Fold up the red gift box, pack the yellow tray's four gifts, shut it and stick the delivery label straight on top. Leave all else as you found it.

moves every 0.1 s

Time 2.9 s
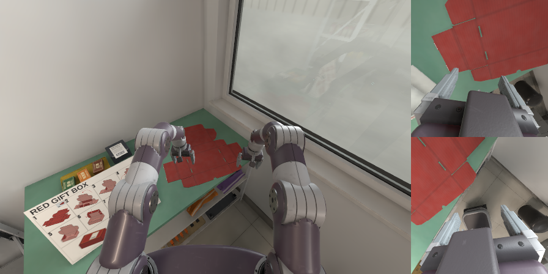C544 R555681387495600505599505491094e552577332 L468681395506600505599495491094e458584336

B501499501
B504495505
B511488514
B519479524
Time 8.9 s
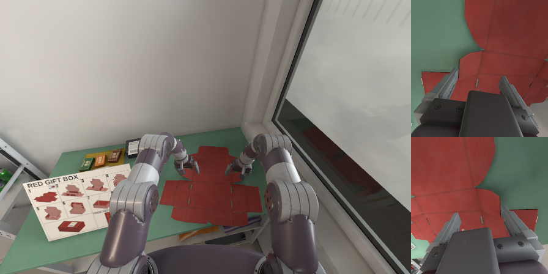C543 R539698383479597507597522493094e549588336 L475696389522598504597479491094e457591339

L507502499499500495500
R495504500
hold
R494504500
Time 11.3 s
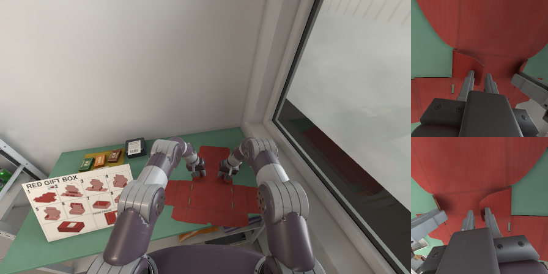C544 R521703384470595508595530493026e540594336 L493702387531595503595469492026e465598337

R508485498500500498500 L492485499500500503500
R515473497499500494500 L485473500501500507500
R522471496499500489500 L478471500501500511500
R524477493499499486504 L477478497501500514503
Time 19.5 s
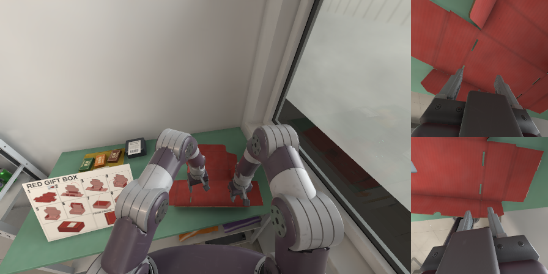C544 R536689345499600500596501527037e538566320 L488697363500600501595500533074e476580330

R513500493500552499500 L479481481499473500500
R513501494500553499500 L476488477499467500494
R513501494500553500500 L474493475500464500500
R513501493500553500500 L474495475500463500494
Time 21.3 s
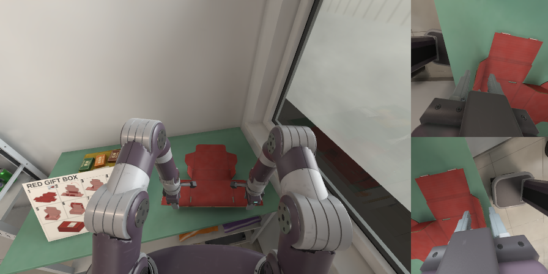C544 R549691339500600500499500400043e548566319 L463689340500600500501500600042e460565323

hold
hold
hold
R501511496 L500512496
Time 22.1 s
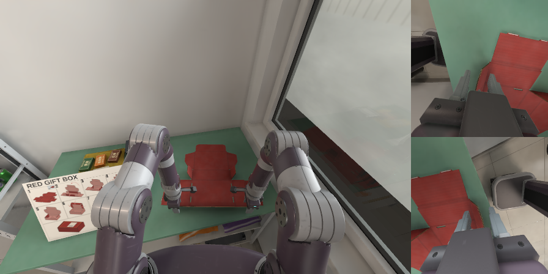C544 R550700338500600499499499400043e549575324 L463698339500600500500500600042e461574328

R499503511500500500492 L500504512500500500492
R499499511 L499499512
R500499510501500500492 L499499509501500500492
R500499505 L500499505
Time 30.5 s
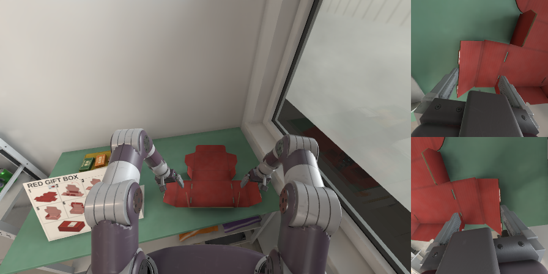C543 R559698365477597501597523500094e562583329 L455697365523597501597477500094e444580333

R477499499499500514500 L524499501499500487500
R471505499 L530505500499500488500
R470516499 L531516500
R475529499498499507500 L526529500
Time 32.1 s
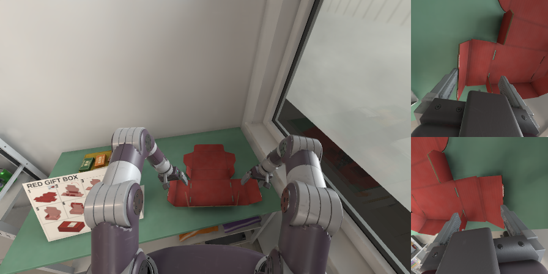C544 R560696367469595500595531502094e565584328 L460693366528596501596472501094e446578331

R511520500500499504500
R502516499500500503500
R497507499500500502500
R497502499
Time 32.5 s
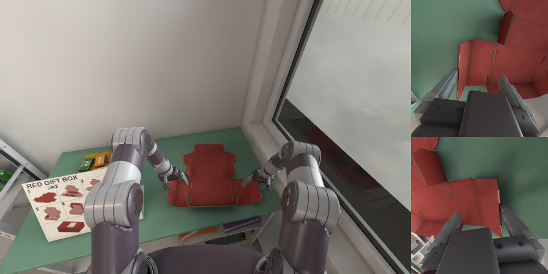C544 R561702367465594499594535502094e568591329 L460693366527596501596473501094e446578330

hold
hold
hold
R496501500 L500499499500499496500
R492501500 L499499498500499492500
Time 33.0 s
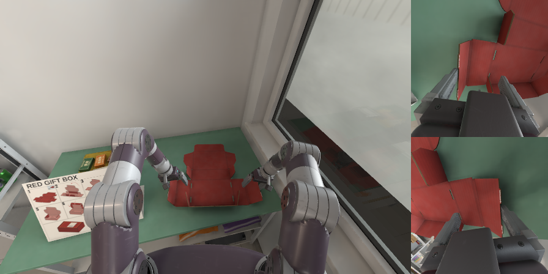C544 R560702367465594499594535502094e568591330 L460693366529596501596471501094e445578331

R489495499 L499501498500499494500
R488488499 L500503498
R487486499501500500500 L502503498
R486488498 L503503499
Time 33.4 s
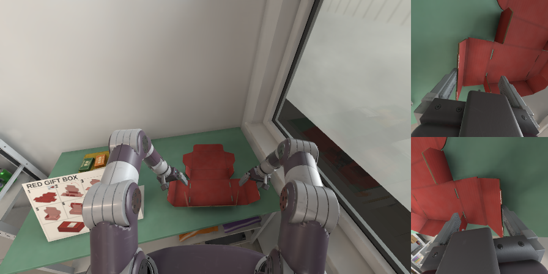C544 R556699367466594500594534502094e565588329 L461694365534594501594466502094e443580331

R485493498500500500500 L503504499
R485498499 L504505499
R485502499 L509506499
R486506499 L512508500
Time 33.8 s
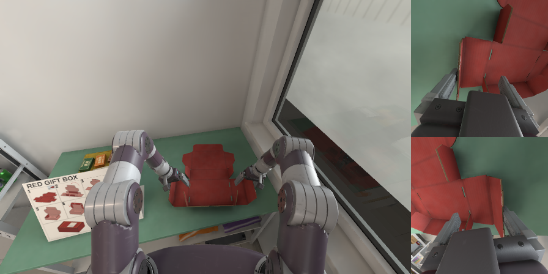C544 R550698367466594500594534502094e561586330 L462696365534594501594466502094e445582332

R489513499 L510513499
R493519498 L507517499
R494519497 L504515499
R494511499 L502508500
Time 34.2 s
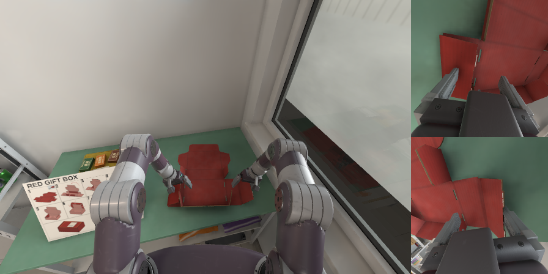C544 R547704367467594499594533502094e559590331 L466703366534594501594466502094e447587334

R494495499 L504494499
R491482498 L508481499
R487475498 L512474499
R483474498 L517474500
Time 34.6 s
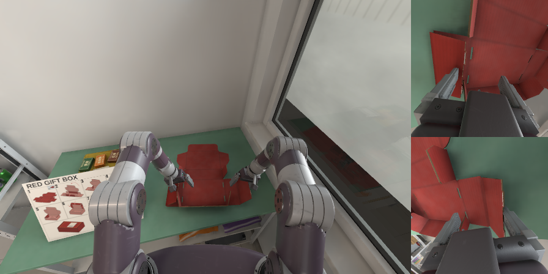C544 R543698367466594500594534502094e556585330 L469697365534594502594466502094e449582332

R479476499 L521476500
R476480499 L524480500
R474484499 L525485501
R474489499500500500496 L526489500499500500496
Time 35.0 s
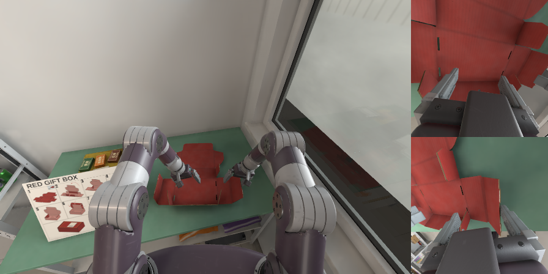C544 R535690367466594500594534502094e550578328 L478689366534594502594466502094e456576329

R475494498 L524494499
R477498498500500501492 L522499499500500499492
R482501498 L518501500
R487503499 L513502500
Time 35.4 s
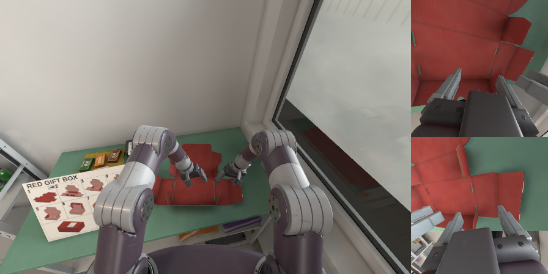C544 R524689366466594500594534502082e544577327 L489687366534594501594466502082e462576329

R493502499 L507501500
R497500499
hold
R500499499500500500494 L500500498500500500494
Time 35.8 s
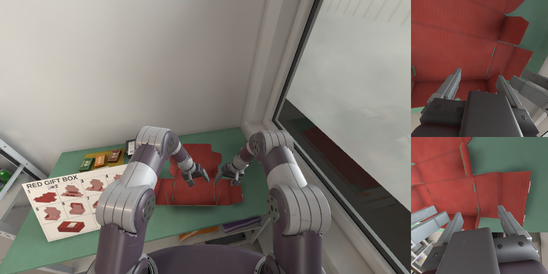C544 R522689366465594500594535502082e543578327 L491688366535594501594465502082e463576329

hold
hold
hold
hold
hold
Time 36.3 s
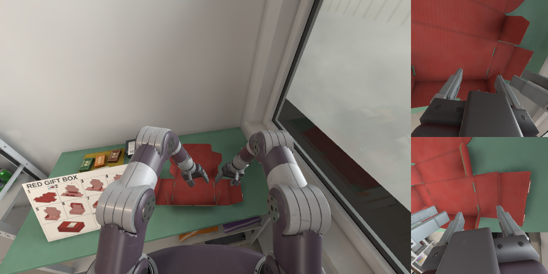C544 R522689366465594499594535502076e543578327 L491688366535594501594465502076e463576329

R493498511502501493500 L488501497504518506500
R487497524504502487479 L477503496508537512506
R483496530505502485500 L471505496509544514500
R482496529505502485475 L472506496509544514505
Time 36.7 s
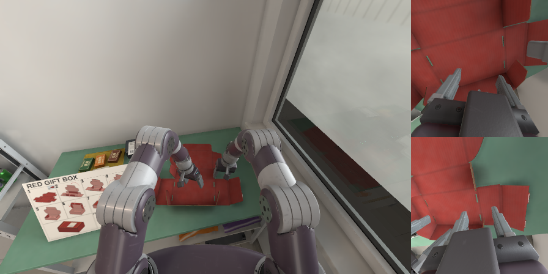C544 R517689377482598505598518501040e535578329 L482690365519598498587483453087e463576329

R483501526505502485500 L475508496508545512500
R484507523505502486485 L478511496506545510504
R484514520505502487500 L481516496505546508500
R485520517504501488491 L484520497504546506500
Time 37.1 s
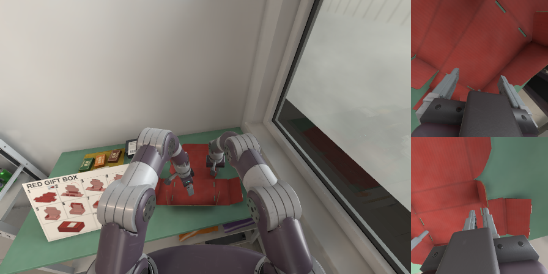C544 R511692385500599510600500499018e524586331 L474695364506600499547497412091e463578329

R486523514504500489500 L487522497502541504500
R489525511503500491491 L490522497501534503503
R494530506502501493500 L494522497501520502500
R500532502501500495500 L498523497501507501500
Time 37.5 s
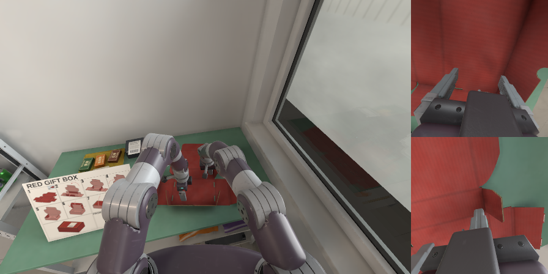C544 R506705390515598513599485498000e517601333 L469706363501600500499500400094e463586332

R507524499501500497500 L500517494
R514514497501500498500 L503509490
R521505493 L513503488
R526501491 L523500489
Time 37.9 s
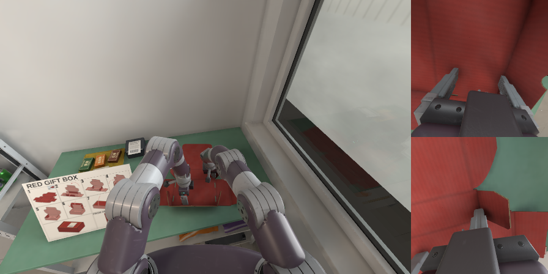C544 R513710389517598514599483498000e518606334 L473710359501600500499500400094e465590332

R529499489 L527499489
R529500489 L528499490
R529500490 L528499490500500500500
R528499490 L528499490
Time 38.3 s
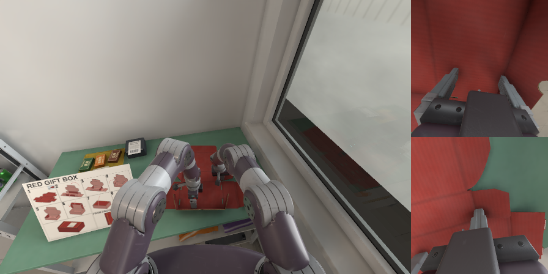C544 R525710385517598514599483498000e524601334 L485710355500600500499500400094e474589330

R528499489 L528499490
R526497489 L525499491
R513487492500500503500 L514498498
R499474493500500506500 L502498506
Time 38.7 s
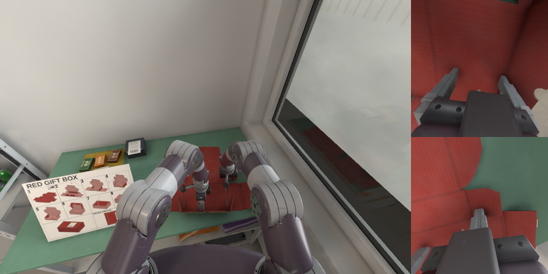C544 R532707382513598514599487498000e530595334 L492710354500600500499500400094e480590327

R497462489498500508500 L494498509
R502455482497499510514 L493499507
R513461477496499511500 L495499505
R524472474495500512534 L497499503
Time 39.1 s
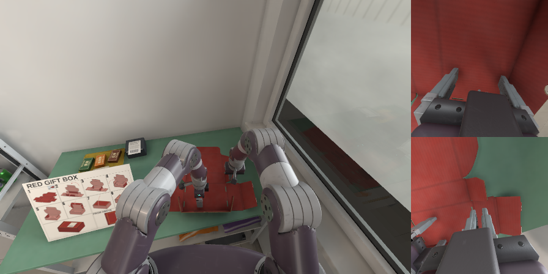C544 R535692375502599512600499499014e538577329 L491710357501600500499500400094e479590329

R534485473494500512500
R541494472494499511528
R543499473494499511500
R541502474495499511526 L499500499
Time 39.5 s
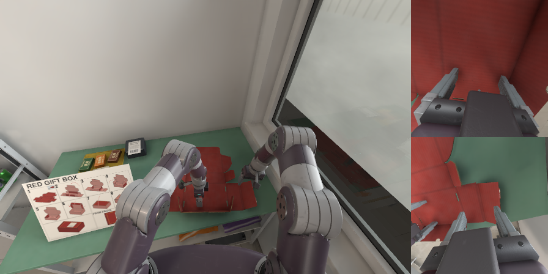C544 R553689363483598503598517499079e554572325 L490710357500600500499500400094e478590329

R533510481497500511500 L499502499
R523519489498500511503 L499503499
R512517496499500507500 L499504500
R505509498500500503500 L499505500
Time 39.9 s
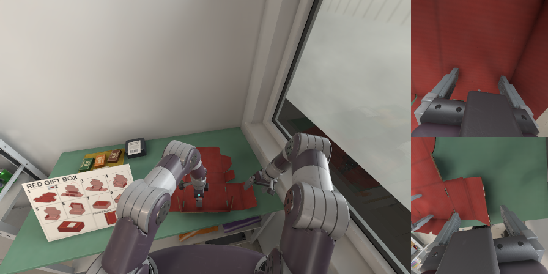C544 R561695359470595500595530499094e566579325 L490711358500600501499501400093e477592329

hold
R499500499
hold
hold
hold
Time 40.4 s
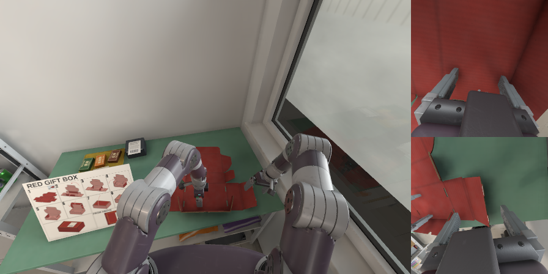C544 R562696359470595501595530499094e567580326 L490711358500600501499501400093e478592330

hold
hold
R498498500
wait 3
R482496515501500499500 L499504498
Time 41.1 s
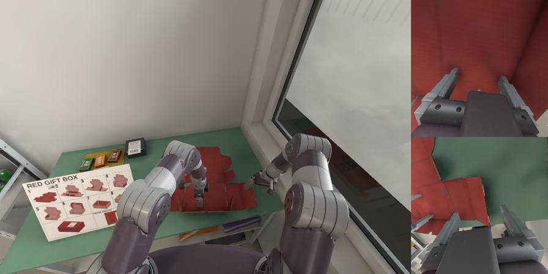C544 R561695359470595501595530499094e567580326 L490711358500600501499501400093e478592330

R464493532502500498500 L499505498
R456492539502499498500
R456493538502499498500 L499506498
R458495537503499498500
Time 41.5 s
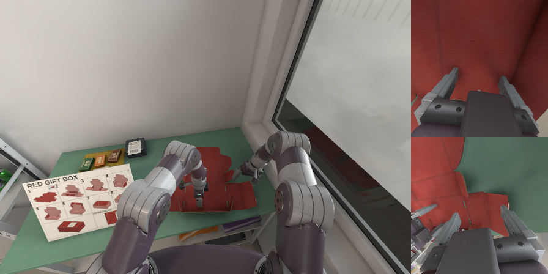C544 R545693374473596503596527501094e555582331 L490711358500600501499501400093e478592330

R461499534503500499496 L499507498
R469509525502500500500
R476519515501500500496
R481516507
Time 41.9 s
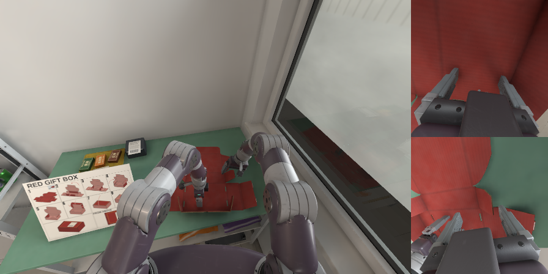C544 R532697385474597504597526501086e546590336 L490711358500600501499501400093e478592330

R483507503
R486498501
R489494499
R488493499
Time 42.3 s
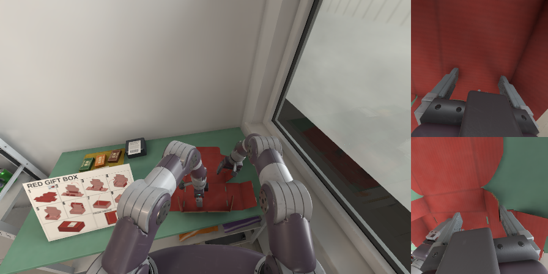C544 R526697386474596505597526501086e542591336 L490711358500600501499501400093e478592330

R487495500500500499486
R486497500500500498500
R485499499500500499487
R484501500500500501500
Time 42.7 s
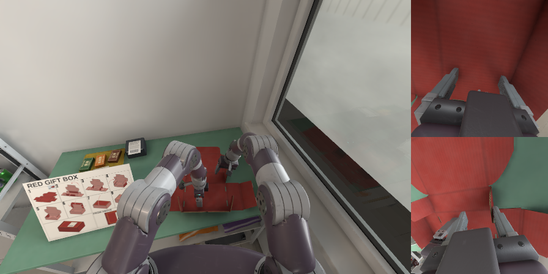C544 R520696386476597505597524501059e538589336 L490711358500600501499501400093e478592330

R484504500500500502485
R486509500500500503500
R487512500501500503486
R489513500501500503500
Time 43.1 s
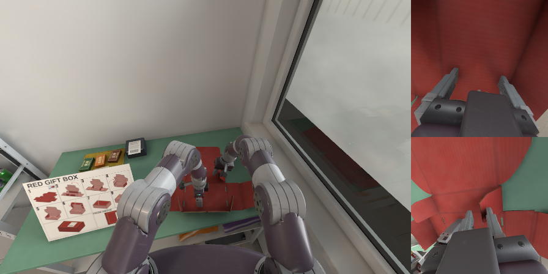C544 R515699386473596505596527501032e535593336 L490711358500600501499501400093e478592330

R491511500500500504496
R494508499
R498502499
R507487499500500498500
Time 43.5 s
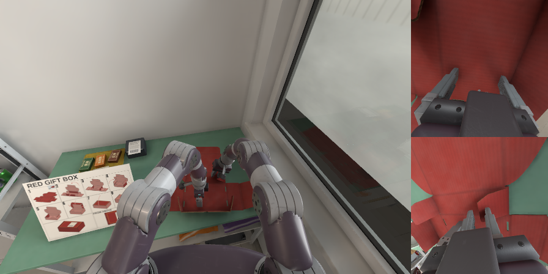C544 R512703386469595505595531501026e535597337 L490711358500600501499501400093e478592330

R516473500500500494500
R524469499500500491500
R529474496500500490503
R536485484499500495500
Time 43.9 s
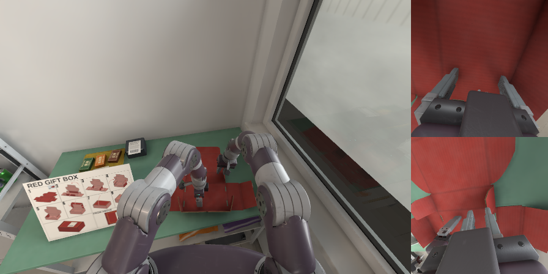C544 R521692385479598506598521502029e537585334 L490711358500600501499501400093e478592330

R543494471498500501522
R546499464497499504500
R546500463497499504522
R544503465497500504500
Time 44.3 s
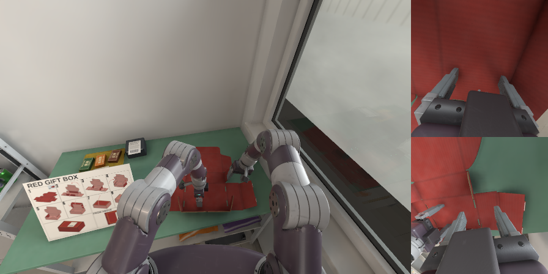C544 R540691372475597503597525502074e550578330 L490711359500600501499501400093e478592330

R540507468497500504519
R530518478498500505500
R520527488499499505500
R509524495499500504500
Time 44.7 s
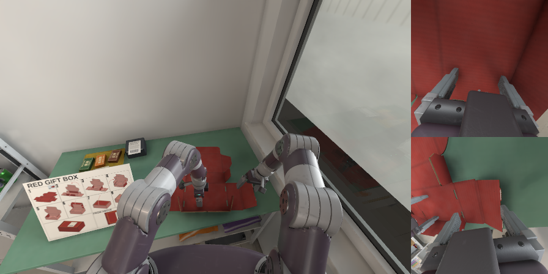C544 R553698362468595500595532501093e562583329 L490711359500600501499501400093e478592330

R501514498500500503500
R498506499500500501500
hold
hold
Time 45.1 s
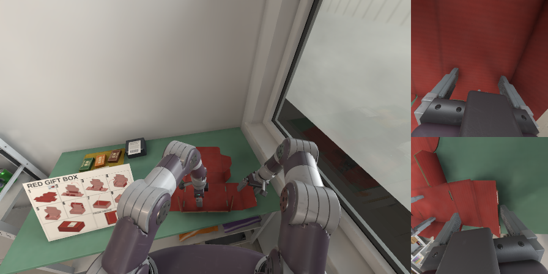C544 R554702362465594500594535501093e564587330 L490711358500600501499501400093e478592330

hold
R494501499
R489501498
R488496499
